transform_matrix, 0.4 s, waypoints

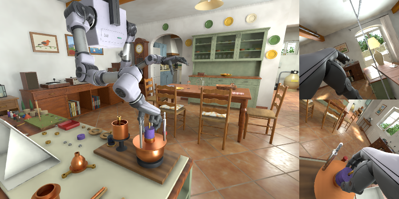R 524 -270 189, 0 0 -100, 50 86 0, 39, tips 15 18 125, 23 72 126, 5 73 126, -12 43 56, -28 40 51. L 457 249 426, 66 -26 -71, -75 -13 -65, 96, tips 15 12 123, 26 -105 124, 5 -106 125, -16 -106 122, -40 -102 103. Base. Camera 836 -771 467, -51 83 -25, 85 52 -1
right matrix: -0.865 0.502 -0.001 0.524 0.502 0.865 0.002 -0.270 0.002 0.001 -1.000 0.189; gripper: 0.039; thumb: 0.015 0.018 0.125; index: 0.023 0.072 0.126; middle: 0.005 0.073 0.126; ring: -0.012 0.043 0.056; little: -0.028 0.040 0.051
left matrix: -0.078 -0.749 0.658 0.457 -0.956 -0.130 -0.261 0.249 0.282 -0.650 -0.706 0.426; gripper: 0.096; thumb: 0.015 0.012 0.123; index: 0.026 -0.105 0.124; middle: 0.005 -0.106 0.125; ring: -0.016 -0.106 0.122; little: -0.040 -0.102 0.103
base: 0.000 0.000 0.000

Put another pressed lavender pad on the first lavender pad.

right matrix: -0.865 0.502 -0.001 0.523 0.502 0.865 0.001 -0.271 0.002 0.000 -1.000 0.188; gripper: 0.046; thumb: 0.015 0.014 0.125; index: 0.023 0.076 0.126; middle: 0.005 0.077 0.126; little: -0.027 0.039 0.051
left matrix: -0.078 -0.749 0.658 0.457 -0.956 -0.130 -0.262 0.249 0.282 -0.650 -0.706 0.426
